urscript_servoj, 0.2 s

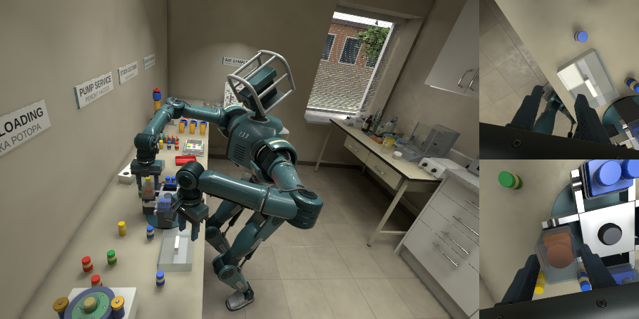R joints 101 8 -106 75 -74 79 -10, 501 5 150, -1 1 -100, -96 28 1, 54. L joints 116 71 -108 109 -79 94 -113, 408 350 214, -1 0 -100, 49 -87 0, 44. Torso joints 357. Base. Camera 534 849 762, -41 -78 -48, -91 39 14
servoj([1.7703, 0.1443, -1.8498, 1.3102, -1.2985, 1.3798, -0.1769]) # right
rq_move(129) # right
servoj([2.0239, 1.2399, -1.8780, 1.9067, -1.3859, 1.6438, -1.9770]) # left
rq_move(153) # left
set_torso([0.357])
set_base([0.000, 0.000, 0.0000])

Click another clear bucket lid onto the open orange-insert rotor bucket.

servoj([1.7958, 0.1471, -1.8319, 1.3081, -1.2807, 1.4092, -0.1807]) # right
servoj([2.0390, 1.2185, -1.8598, 1.9235, -1.3613, 1.6628, -1.9017]) # left
set_base([0.000, 0.000, -0.0001])
